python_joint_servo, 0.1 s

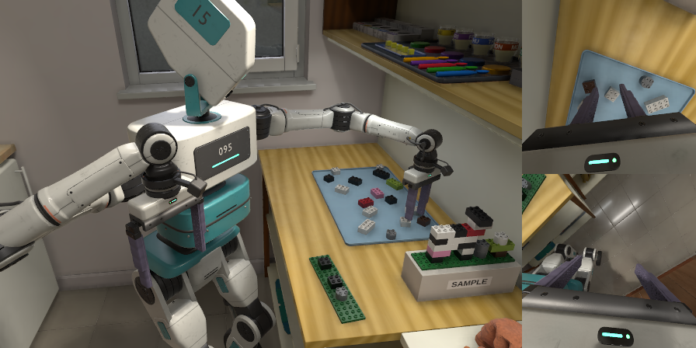R joints 106 73 -69 133 -61 112 -114, 278 -290 262, 0 0 -100, 0 -100 0, 128. L joints 79 63 -81 67 -94 88 -14, 504 508 62, -1 -1 -100, -30 -95 1, 50. Torso joints 337. Base. Camera 822 -655 775, -58 68 -45, 77 64 -2
right.servo_j([1.844, 1.282, -1.202, 2.313, -1.057, 1.962, -1.991])
right.gripper.move(0.128)
left.servo_j([1.381, 1.100, -1.411, 1.162, -1.634, 1.534, -0.248])
left.gripper.move(0.050)
torso.move(0.337)
base.move(0.000, 0.000, 0.000)

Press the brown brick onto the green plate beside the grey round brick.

left.servo_j([1.382, 1.033, -1.408, 0.943, -1.649, 1.518, -0.365])
